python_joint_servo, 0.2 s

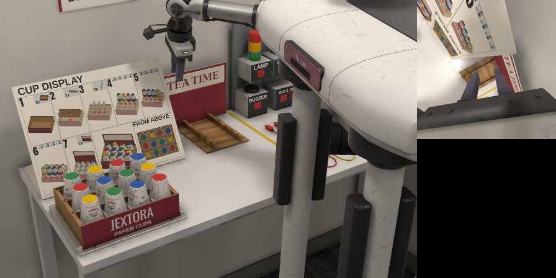R joints 17 104 -89 76 -88 86 -36, 849 230 226, 25 3 -97, 96 9 26, 34. Torso joints 632. Base. Camera -751 534 869, 86 -21 -47, -25 -97 -1
arm.servo_j([0.299, 1.824, -1.545, 1.330, -1.538, 1.499, -0.623])
arm.gripper.move(0.034)
torso.move(0.632)
base.move(0.000, 0.000, 0.000)

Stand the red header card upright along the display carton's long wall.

arm.servo_j([0.262, 1.797, -1.547, 1.145, -1.553, 1.457, -0.889])
